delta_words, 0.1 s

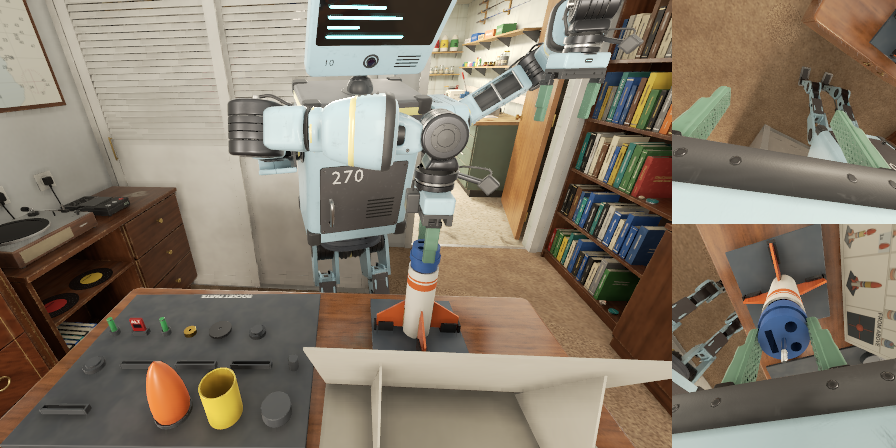R 162 301 492, 0 100 0, -9 0 -100, 49. L 511 101 732, 0 100 0, -97 0 -23, 110. Base. Camera 521, -1 45 89, 100 2 0

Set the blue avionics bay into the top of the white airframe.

R right 1 down 8 close 8 L right 0 B500500500
